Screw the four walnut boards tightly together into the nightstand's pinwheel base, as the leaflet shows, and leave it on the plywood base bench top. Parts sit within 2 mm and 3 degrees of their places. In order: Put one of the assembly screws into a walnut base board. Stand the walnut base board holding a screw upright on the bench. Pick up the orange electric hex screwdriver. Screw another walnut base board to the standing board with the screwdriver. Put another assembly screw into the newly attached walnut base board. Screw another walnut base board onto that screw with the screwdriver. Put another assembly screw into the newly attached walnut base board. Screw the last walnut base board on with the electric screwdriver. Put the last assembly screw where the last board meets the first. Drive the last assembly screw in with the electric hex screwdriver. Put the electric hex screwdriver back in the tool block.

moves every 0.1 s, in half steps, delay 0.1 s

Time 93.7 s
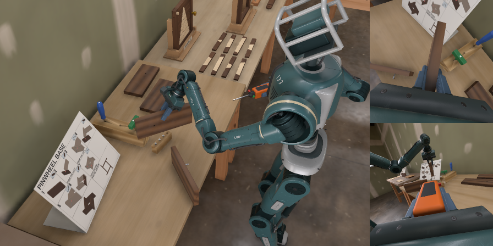C545 R586808605409499459459500591042e689787578 L471799554448582477459500591022e528785503

B501537501
B501536500
B501534500
B501533500
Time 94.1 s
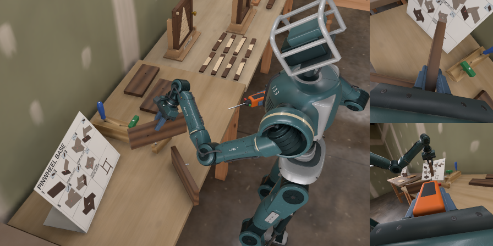C545 R580808592409499459459499591042e685787567 L465799541448582477459500591022e523785492

B501532500
B501531500
B501529501
B501528501
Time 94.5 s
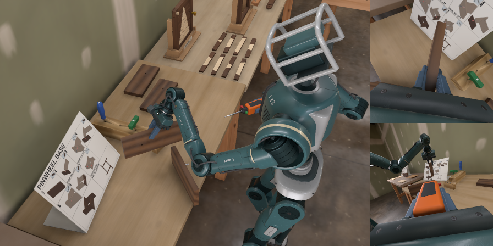C545 R575808578409499459459499591042e678787552 L460799527448582477459500591022e517785476

B501526500
B501524500
B500522500
B500521500
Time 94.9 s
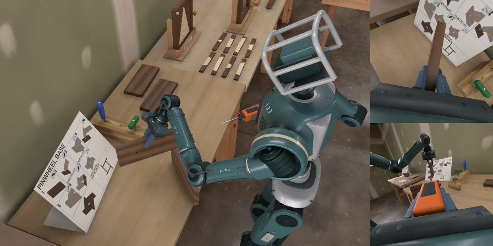C545 R571808569409499459459499591042e675787544 L456799518448582477459500591022e514785469

B501519500
B501517500
B500514500
B500512500
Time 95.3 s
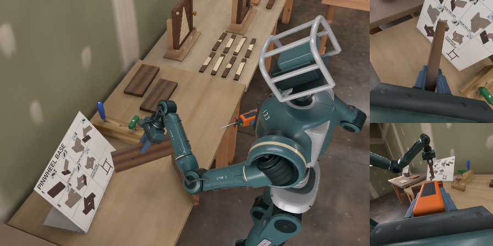C545 R568808562409499459459499591042e672787537 L453799510448582477459500591022e511785461

B500510500
B501508500
B500506500
B500504500
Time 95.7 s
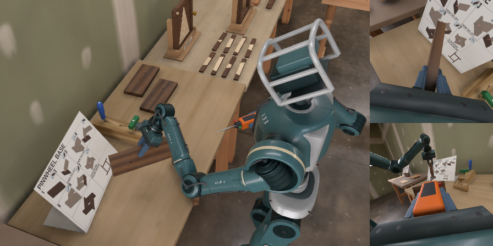C545 R566808557409499459459499591042e670787532 L451799506448582477459500591022e509785456

hold
hold
hold
R487512493
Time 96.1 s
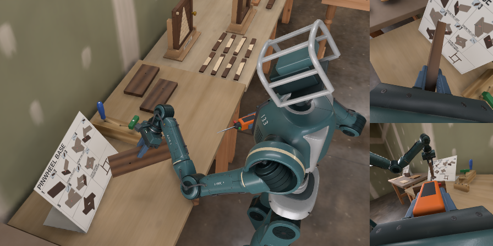C545 R566808557409499459459500591042e670787532 L451799505448582476459500591022e509785456

R471528486
R455544478
R446554475
R441558472499500498500
